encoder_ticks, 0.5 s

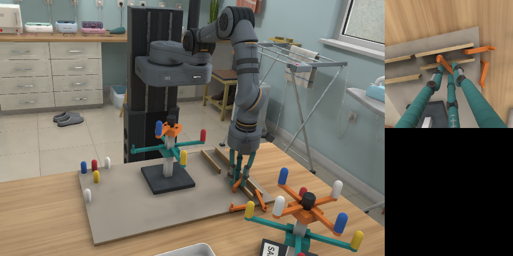R joints -33 35 59 93 -4 34 42, 588 80 867, -3 5 -100, 85 52 0, 27. Torso joints 859. Base. Camera 1320 -473 1467, -81 40 -43, 41 91 9
1674,2452,2724,3105,2007,2437,2531,27,859,0,0,2048

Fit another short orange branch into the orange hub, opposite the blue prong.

1674,2452,2725,3105,2008,2435,2532,10,859,0,0,2048
